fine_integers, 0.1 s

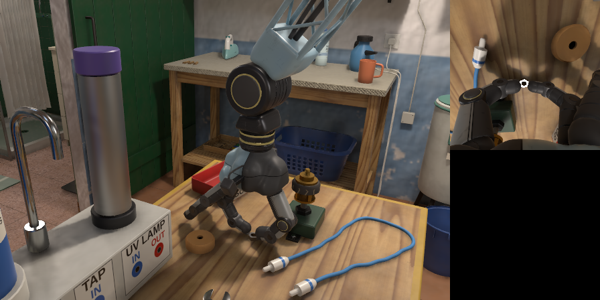R 700 111 10, 0 0 -100, 86 51 -1, 11, tips 0 -20 158, 30 126 156, 0 15 160, -30 126 155. Camera 165 416 429, 84 -39 -38, -41 -91 2
69971,11083,1045,-15486,-27305,78,1127,0,-1953,15786,3034,12566,15603,0,1504,15992,-3034,12573,15537

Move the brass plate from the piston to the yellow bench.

69980,11092,3028,-15367,-27372,81,2175,0,-2553,15786,3034,12566,15703,0,2204,15992,-3034,12473,15637
